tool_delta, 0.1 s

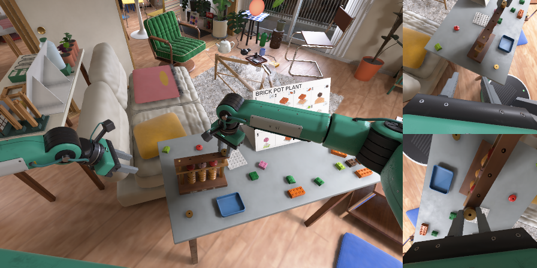R 87 587 455, 0 100 0, -74 0 67, 26. L -231 539 366, 49 82 30, 52 0 -85, 49. Base. Head 7 47. Camera 1550, 0 73 68, 100 0 0

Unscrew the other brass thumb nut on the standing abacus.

R499499500500500447474 L500500500 B500500500 E499500
